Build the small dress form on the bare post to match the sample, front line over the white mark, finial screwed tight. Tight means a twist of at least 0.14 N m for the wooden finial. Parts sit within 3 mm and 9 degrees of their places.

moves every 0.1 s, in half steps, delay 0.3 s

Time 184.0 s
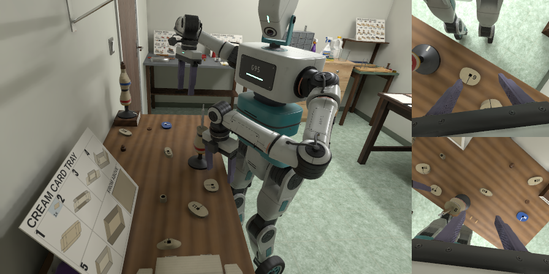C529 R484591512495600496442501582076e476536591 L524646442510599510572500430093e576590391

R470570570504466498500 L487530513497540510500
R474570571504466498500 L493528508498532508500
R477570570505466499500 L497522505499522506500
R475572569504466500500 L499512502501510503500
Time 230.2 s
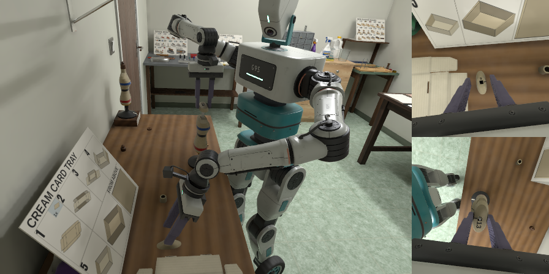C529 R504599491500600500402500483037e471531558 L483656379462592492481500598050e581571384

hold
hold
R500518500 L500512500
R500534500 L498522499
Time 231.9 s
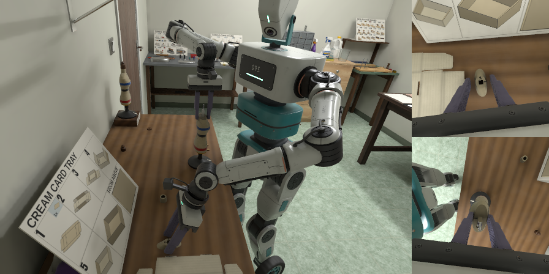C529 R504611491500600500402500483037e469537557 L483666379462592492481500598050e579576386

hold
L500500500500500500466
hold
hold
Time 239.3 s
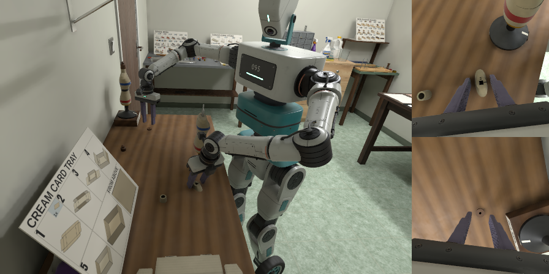C529 R431657565501600500408500539045e483562611 L501665451479592533583500555050e574578388

L502500501500500500460
L500500500500500500460
hold
L500500500500500500460
L500500500500500500471
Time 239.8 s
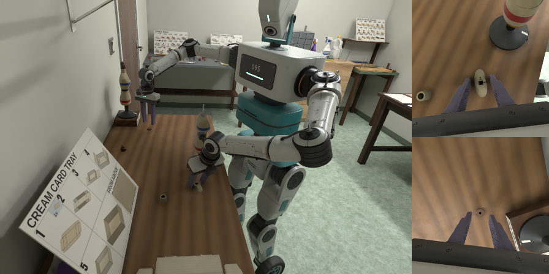C529 R431657565501600500408500539045e483562611 L502666451478592532583500555050e574579388

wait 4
L500470500
L502438501500504500500e503464490
L502414508500508500500
L504402516500512500500
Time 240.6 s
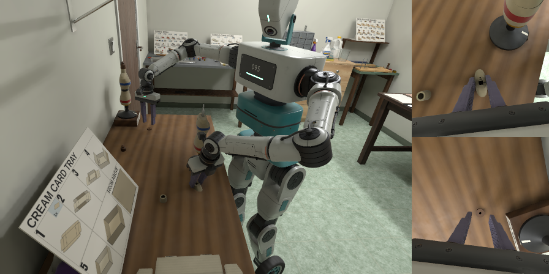C529 R431657565501600500408500539045e483562611 L502666451479592533583500555029e574579388

L506396525501516498500
L508396530501516498500
L508396533500516500500
Re498500499 L508398533500516500500e483448506
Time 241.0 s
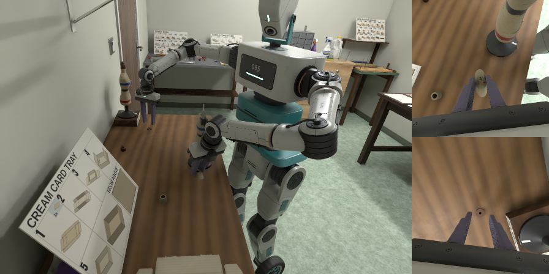C529 R431657565501600500408500539045e483562611 L502648453480592533586501551029e575570386

L507398535501516498500
L507398535501516498500
L509398536501516498500
L507400535500516500500
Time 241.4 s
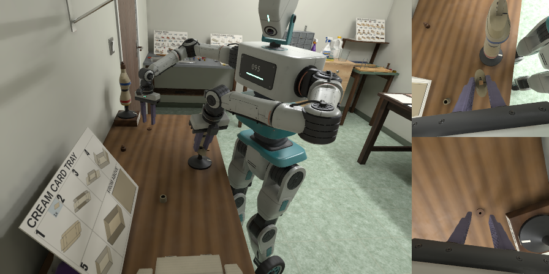C529 R431657565501600500408500539045e483562611 L504625459484592536592500540029e572560387

L507408535500514500500
L506422534500514500500
L501446533500514500500
L500468532501512498500
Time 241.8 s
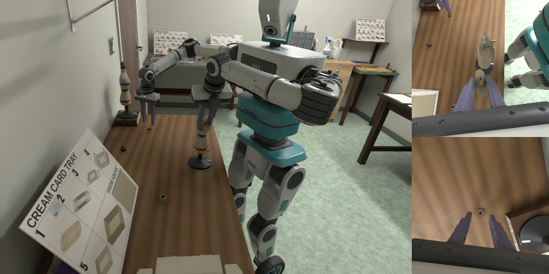C529 R431657565501600500408500539045e483562611 L506603467489592537596500529029e568549390

L499484521
L499496506500502500500
hold
hold
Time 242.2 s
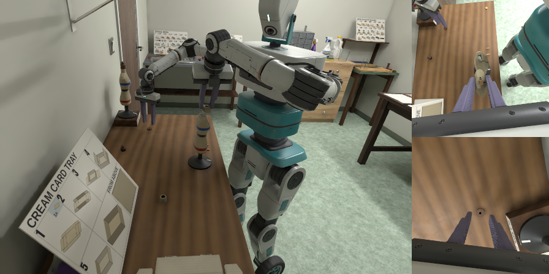C529 R431657565501600500408500539045e483562611 L507590474493592538598500519029e562543395

L497500517e493490508
L494500534
L489502549
L487504557
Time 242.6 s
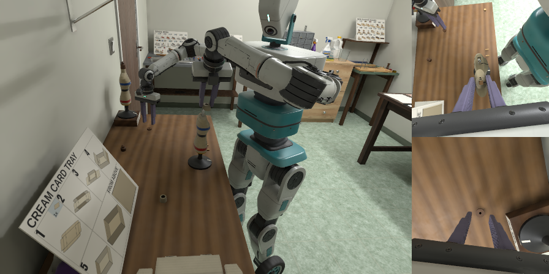C529 R431657565501600500408500539045e483562611 L507589475493592538598500518029e561543395

L489506554502498501500
L492508544
L495510527
L497510517
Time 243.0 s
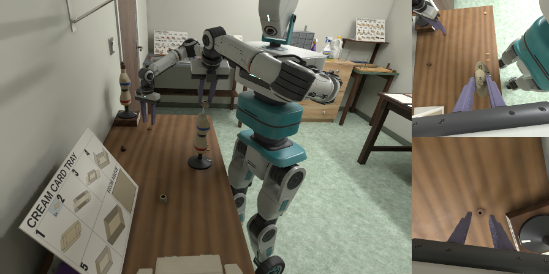C529 R431657565501600500408500539045e483562611 L505590483494592538598499518029e555541401

L499512506
L500518500
L500524500
L500526500
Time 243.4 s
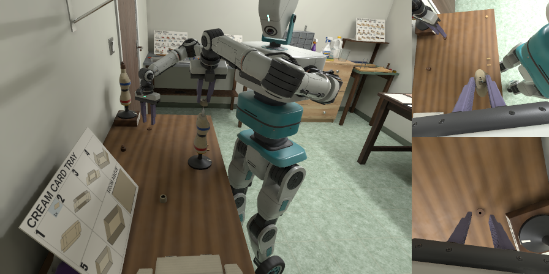C529 R431657565501600500408500539045e483562611 L504592492493592538598500519029e551541405

L500524500
L500520500
L500514500
L500510500
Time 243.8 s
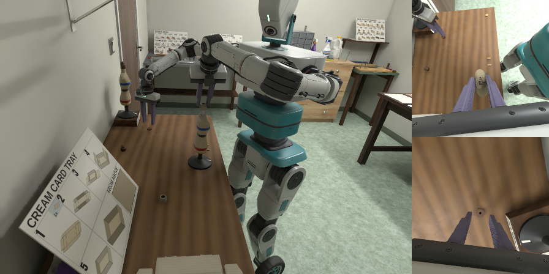C529 R431657565501600500408500539045e483562611 L504597492493592539598500519029e551543404

hold
hold
L496506502
L494506503
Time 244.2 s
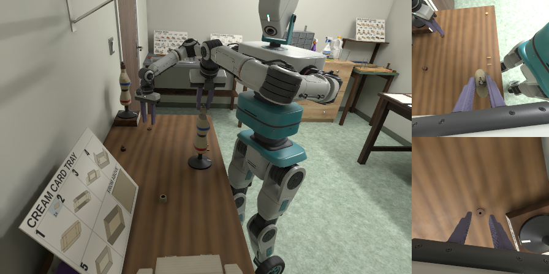C529 R431657565500600500408500539045e483562611 L504600492493592539598500519029e550545404

L498506499
L505506496
L500506496
L496506495
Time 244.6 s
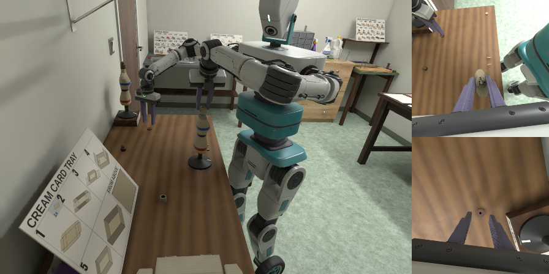C529 R431657565500600500408500539045e483562611 L504600492493592539598499519029e550545404

L497502501
L501500505
L501500503
L498500499
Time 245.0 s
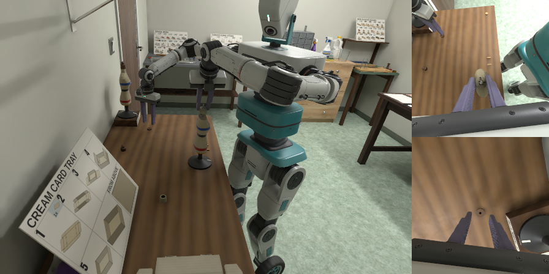C529 R431657565501600500408500539045e483562611 L504600492493592539598499519029e551545404

L498500499500500500500
L498500499
hold
hold
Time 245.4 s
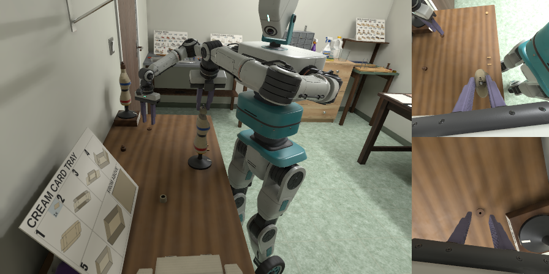C529 R431657565501600500408500539045e483562611 L504600492493592539598500519029e550545404

L498512499
L498524499
L498526499
L498520499
L498514499
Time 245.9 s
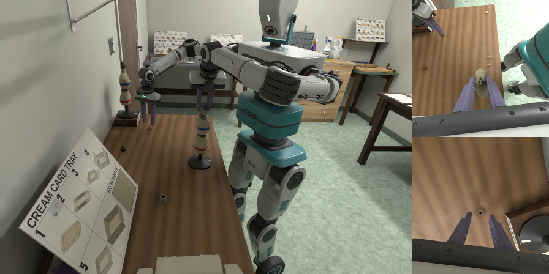C529 R431657565500600500408500539045e483562611 L504601492493592538598500519029e550545404

L498510499
L498508499
L498506499500500500519e503492499
Le502490501
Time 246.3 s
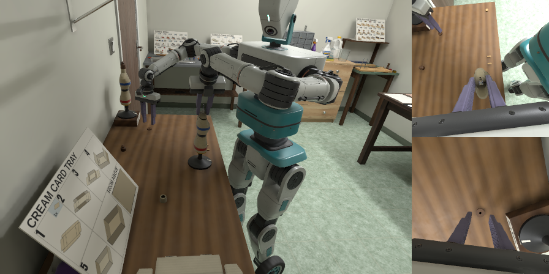C529 R431657565501600500408500539045e483562611 L504606492493592538598500519029e550548404

hold
hold
hold
hold
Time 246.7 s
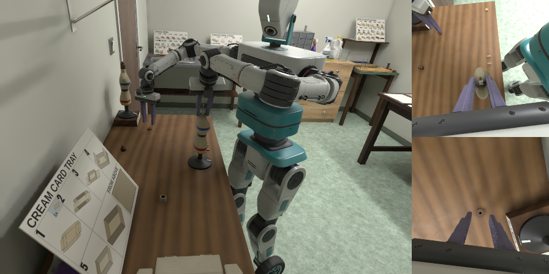C529 R431657565501600500408500539045e483562611 L504607492493592539598499519029e550547404

hold
hold
hold
hold
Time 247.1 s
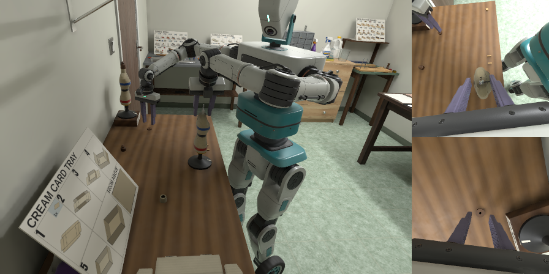C529 R431657565501600500408500539045e483562611 L504607492493592538598500519048e550547404

L501472494
L502446485500498500500
L500432468500486500500
L495438453502472501500
L486478434505464503500
L476524419506462501500
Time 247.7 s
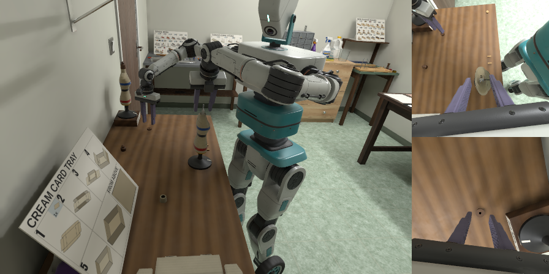C529 R431657565501600500408500539045e483562611 L504599490492592538598500521048e552544403

L469550414504466500500
L465556419500472500496
L462560422497476498500
L459562424497480498500
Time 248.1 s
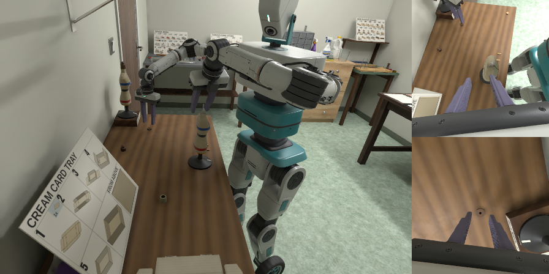C529 R431657565501600500408500539045e483562611 L501596477482591538590500543048e562543395

L458564426495482497500
L459566427495482497500
L461568433496480500500
L460572434497476501500e498524499
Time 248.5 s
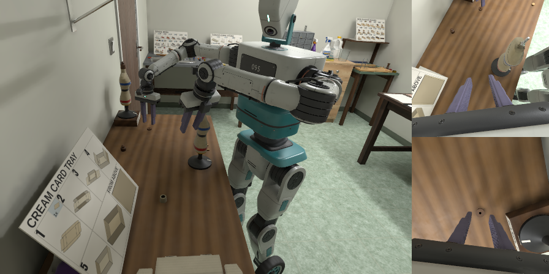C529 R431657565501600500408500539045e483562611 L492609460476591534581499559044e567550390

L462576438498474499500
L465578442497474501500
L465582445499472502500
L468582448501472503500
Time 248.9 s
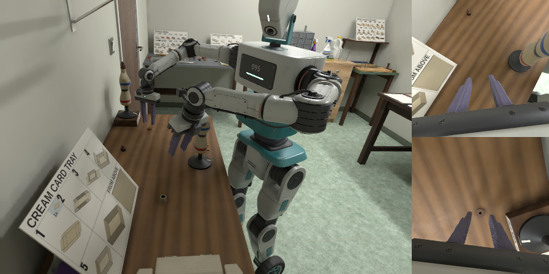C529 R431657565500600500408500539045e483562611 L482626443473592527569499573044e567556390

L473578456501472503500
L478568466499474502500
L484554479499478502500
L493540489499482502500
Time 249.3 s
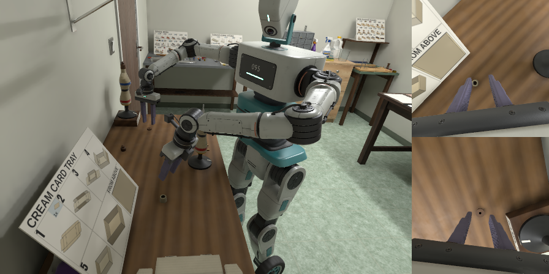C529 R431657565501600500408500539045e483562611 L475644431468592521552499585044e565565391

L498522496
L498506499
hold
hold
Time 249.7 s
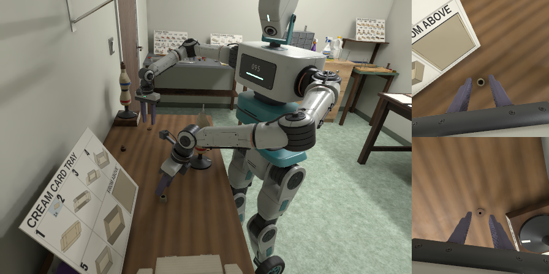C529 R431657565501600500408500539045e483562611 L472654427465592516540500592044e564570392

L500510500
L500522500
L500530500
L498532499500498500500
L500528500
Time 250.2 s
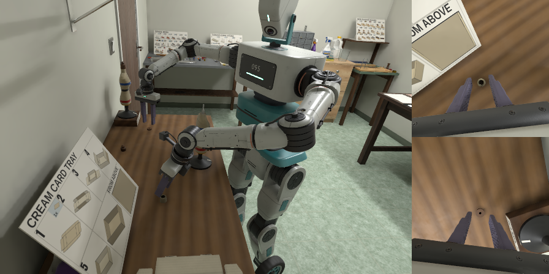C529 R431657565501600500408500539045e483562611 L472656427464592515539500592044e563571393

L502522501
L500514500
L498508499
hold
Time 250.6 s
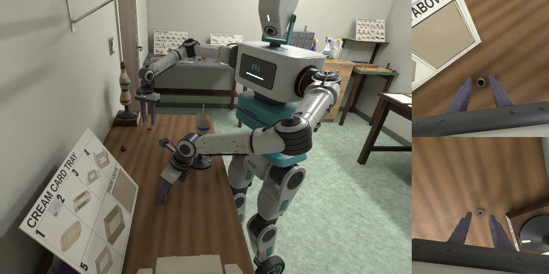C529 R431657565501600500408500539045e483562611 L472663427464592515538500592044e563575394

hold
L502500501500500500460
L500500500500500500460
L500500500500500500460
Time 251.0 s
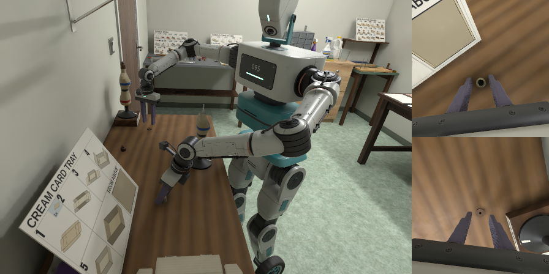C529 R431657565501600500408500539045e483562611 L472665427464592515538500592044e562576394

hold
L500500500500500500460
L500500500
hold
hold
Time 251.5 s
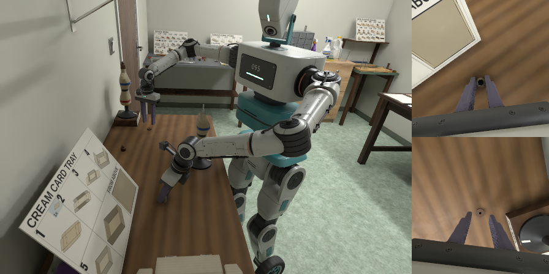C529 R431657565501600500408500539045e483562611 L472665427464592515538500592023e562576394

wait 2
L502474501500502500500e504480493
L502444504e507462488
L512424514500504500500
L524416526501506498500
L535418539501506498500
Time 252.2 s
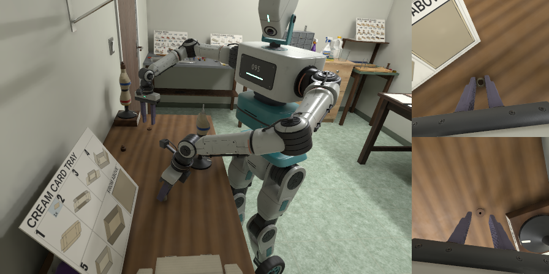C529 R431658565501600500408500539045e483562611 L472661427464592515539500592023e563574394

L543424549501504498500
L549430555500506500500
L551434556500506500500
L552434557501506498500
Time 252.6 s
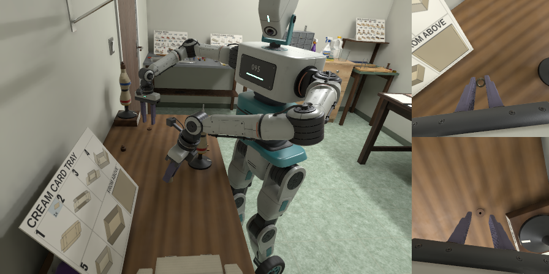C529 R431657565501600500408500539045e483562611 L478643434464592516542500591023e566565390

L551434558
L551434558501504498500e506456501
L551434558501506498500
L551434558501506498500
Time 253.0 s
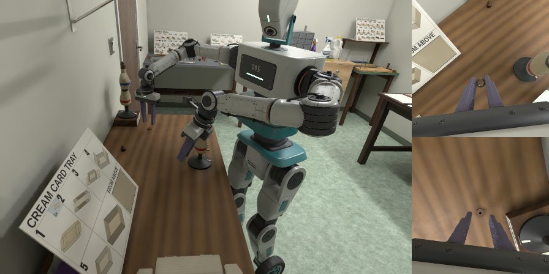C529 R431657565501600500408500539045e483562611 L489628446465592518546501589023e571557388

L550434557501506498500
L550434557501506498500
L551434558501506498500
L551436558500506500500
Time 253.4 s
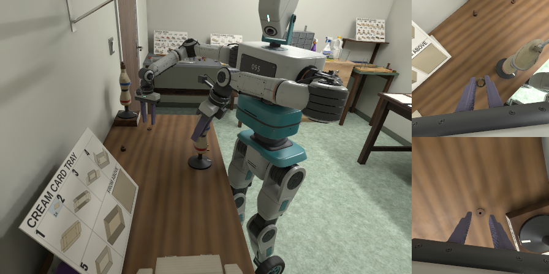C529 R431657565501600500408500539045e483562611 L501614458466592519549500587023e573548388

L548436556500506500500
L541442552501506498500e491452523
L532450549501506498500
L515464541501506498500
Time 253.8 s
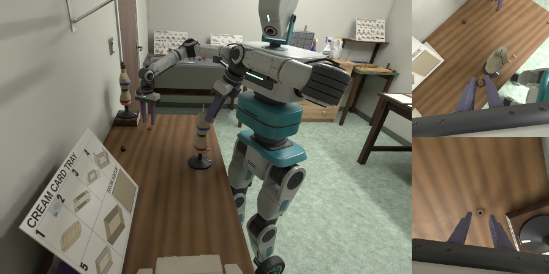C529 R431657565501600500408500539045e483562611 L512599470466592520552501585023e572539390

L502476532
L497488517
L499496506502502501500
hold
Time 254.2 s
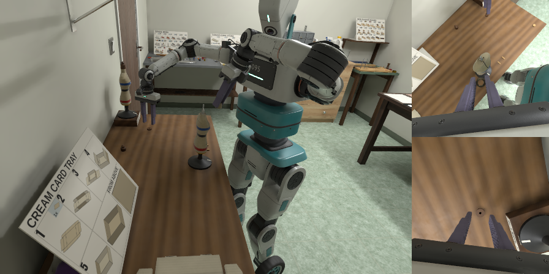C529 R431657565501600500408500539045e483562611 L518590479467592521556500583023e569530395

hold
L485502510
L470502519
L458502528
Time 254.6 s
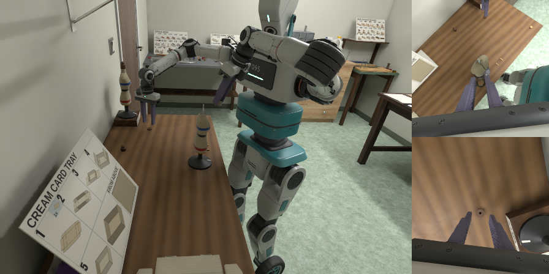C529 R431657565501600500408500539045e483562611 L518588481468592523557500582023e568529397

L450504533
L454506531
L461508526
L474508517
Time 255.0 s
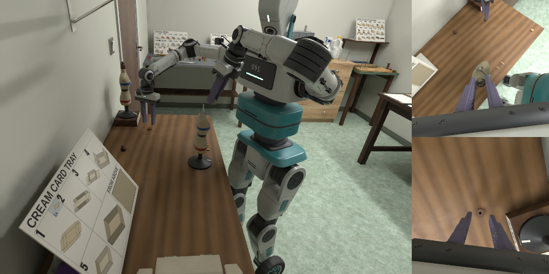C529 R431657565501600500408500539045e483562611 L511589486468592522557499582023e562529401

L485508510
L495512504
L500518500
L500524500
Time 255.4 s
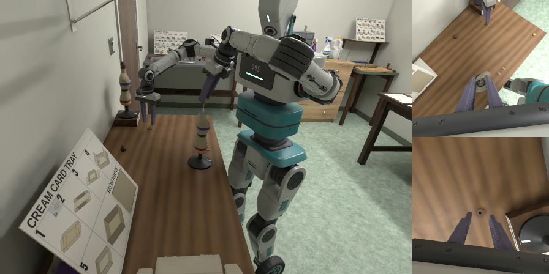C529 R431657565501600500408500539045e483562611 L503591491468592522557500582023e555529407

L500528500
L502524501
L500518500
L500514500
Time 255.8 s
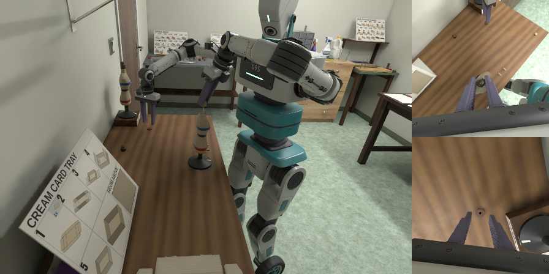C529 R431657565501600500408500539045e483562611 L503595491468592522557500582023e553531407

L500512500
hold
hold
L497504501
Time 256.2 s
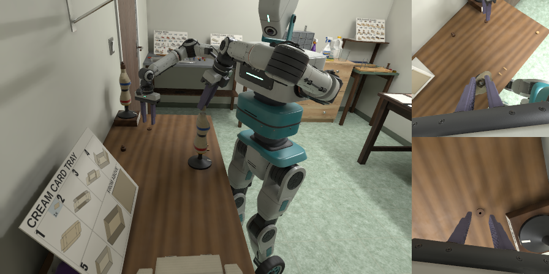C529 R431657565501600500408500539045e483562611 L503599492468592522557500582023e553533407

L495504501498500499500
L500504500
L505504496
L502504492
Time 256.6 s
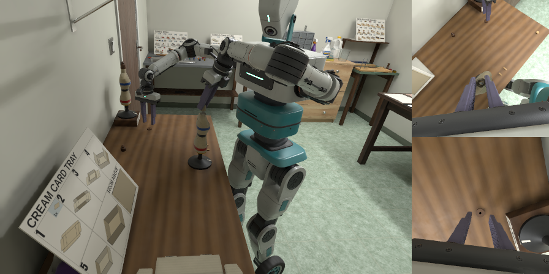C529 R431657565500600500408500539045e483562611 L503599492468592523557500582023e553533407

L497504494
L499504502
L503504506
hold
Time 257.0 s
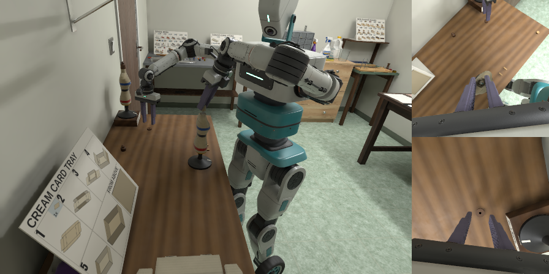C529 R431657565501600500408500539045e483562611 L503599491468592523557500582023e553533406

L500504500e502494501
hold
hold
hold
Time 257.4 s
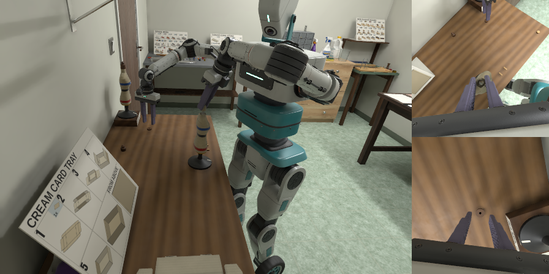C529 R431657565501600500408500539045e483562611 L503599492468592522557500582023e552533407

L494504499
L492504498
L500504500
L507504500
L506504494
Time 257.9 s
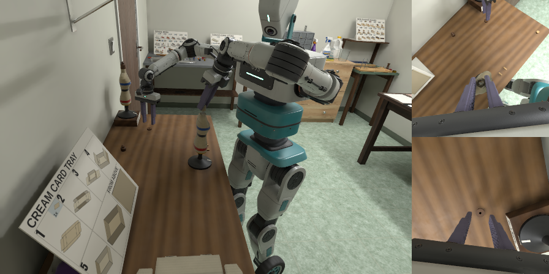C529 R431657565500600500408500539045e483562611 L503599492468592522557500582023e553532407

L501504491
L495502501
L495500509
hold
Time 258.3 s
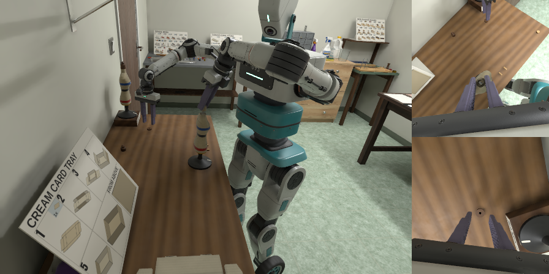C529 R431658565501600500408500539045e483562611 L504599491468592522557500582023e553532407

L498498499
hold
hold
hold
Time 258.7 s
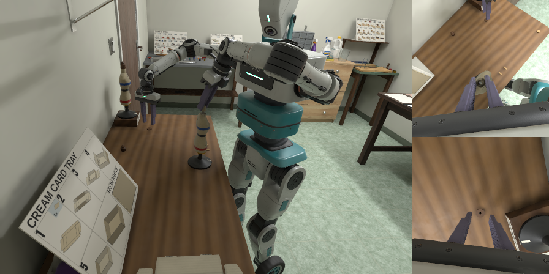C529 R431657565501600500408500539045e483562611 L503600492468592521557500582023e552532408

R500512500 L498508499
R502524501 L500514500
R502532501 L498516499
R500532500 L498512499
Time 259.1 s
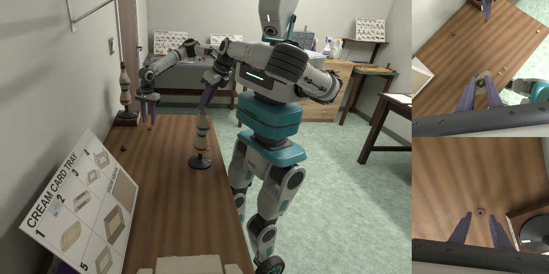C529 R431657565501600500408500539045e483562611 L503599492468592522557500582023e552532407

R500526500 L498508499
R498520499 L498506499500500500519
R500514500
R498508499
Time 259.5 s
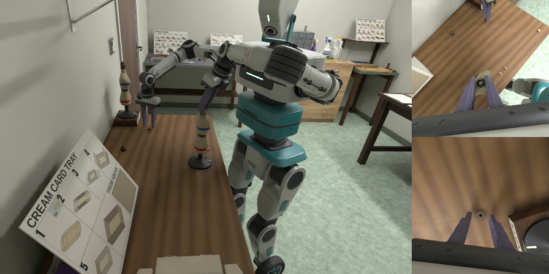C529 R431663565501600500408501539045e482564610 L503602492468592522557500582023e552534407

R498504499
hold
hold
R502500501499500502460
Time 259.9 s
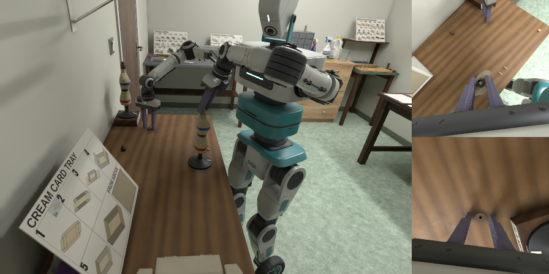C529 R431667565501600500408500539045e482565609 L503603492468592522557500582025e552534407

R502500501499500502460
R500500500500502500460
R500500500498500499460
R500500500498500499475
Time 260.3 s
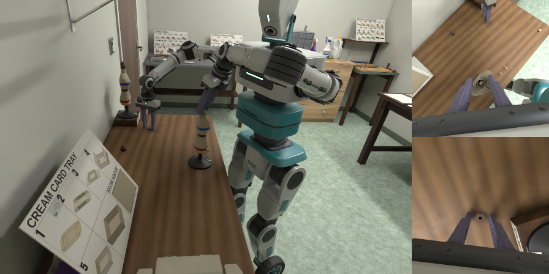C529 R431667565500600500408500539045e482565609 L503603491468592522557500582042e552534407

R500500500
hold
hold
hold
